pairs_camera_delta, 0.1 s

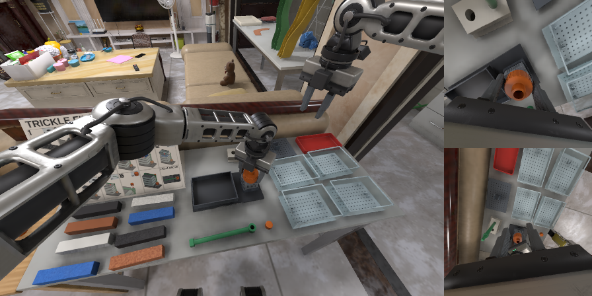R 249 -106 455, 0 67 74, 63 57 -52, 36. L 98 90 563, 0 67 74, 85 39 -36, 58. Base. Camera 1314, 0 -68 -74

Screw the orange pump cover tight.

R: position x=+0 y=+0 z=+0 rotation rx=+0.0 ry=+0.1 rz=+0.0 | L: position x=+0 y=-1 z=-1 rotation rx=+0.0 ry=-18.2 rz=-19.9
